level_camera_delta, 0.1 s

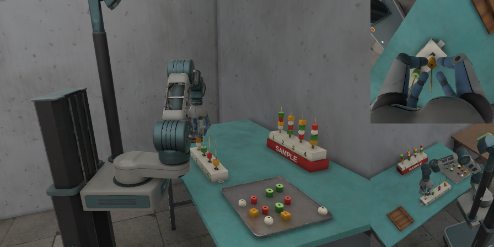R 42 444 1249, 0 100 0, 96 0 27, 35, tips 0 -27 157, 27 0 157, 0 27 157, -27 0 157. Base. Camera 574, -2 29 96, 100 6 0

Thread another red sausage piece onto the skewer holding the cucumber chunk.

R500451499500500500501t500500500i500500500m500500500r500500501 B500500500
